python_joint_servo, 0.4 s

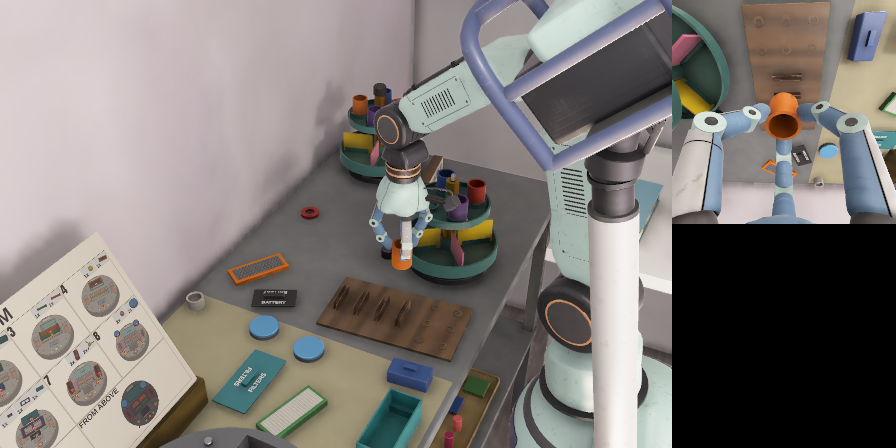R joints 25 -4 125 5 51 -83, 297 -136 175, 0 0 -100, 57 82 0, 31, tips 0 -24 146, 20 12 146, -20 11 146. Torso joints 222. Base. Camera -8 947 1025, 30 -76 -58, -94 -35 -3
arm.servo_j([0.432, -0.077, 2.174, 0.093, 0.892, -1.444])
arm.gripper.move(0.031)
arm.move_thumb(0.000, -0.024, 0.146)
arm.move_index(0.020, 0.012, 0.146)
arm.move_middle(-0.020, 0.011, 0.146)
torso.move(0.222)
base.move(0.000, 0.000, 0.000)

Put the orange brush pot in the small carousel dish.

arm.servo_j([0.678, 0.021, 1.974, 0.111, 1.018, -1.716])
arm.gripper.move(0.017)
arm.move_thumb(0.000, -0.017, 0.143)
arm.move_index(0.009, 0.006, 0.141)
arm.move_middle(-0.010, 0.006, 0.142)
